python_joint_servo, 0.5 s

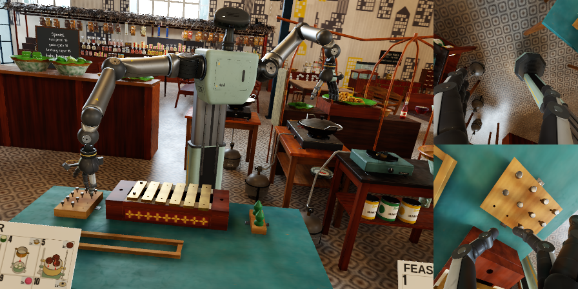R joints 76 86 -115 70 -57 9 -119, 296 -708 909, -9 -2 -100, -96 -28 9, 24, tips 0 -22 145, 23 102 129, 0 20 147, -23 103 129. L joints 21 134 -11 127 -74 41 -150, 313 462 1306, 0 0 -100, 0 -100 0, 126, tips 0 76 145, 23 -74 147, 0 -74 147, -23 -74 147. Torso joints 890. Base. Camera 1542 -759 1517, -85 43 -31, 42 90 9
right.servo_j([1.329, 1.496, -2.012, 1.219, -0.994, 0.162, -2.073])
right.gripper.move(0.024)
right.move_thumb(0.000, -0.022, 0.145)
right.move_index(0.023, 0.102, 0.129)
right.move_middle(0.000, 0.020, 0.147)
right.move_ring(-0.023, 0.103, 0.129)
left.servo_j([0.358, 2.334, -0.189, 2.210, -1.289, 0.708, -2.614])
left.gripper.move(0.126)
left.move_thumb(0.000, 0.076, 0.145)
left.move_index(0.023, -0.074, 0.147)
left.move_middle(0.000, -0.074, 0.147)
left.move_ring(-0.023, -0.074, 0.147)
torso.move(0.890)
base.move(0.000, 0.000, 0.000)

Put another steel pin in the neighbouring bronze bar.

right.servo_j([1.148, 1.252, -2.127, 0.754, -0.805, 0.479, -2.094])
left.servo_j([0.362, 2.334, -0.192, 2.213, -1.289, 0.707, -2.615])
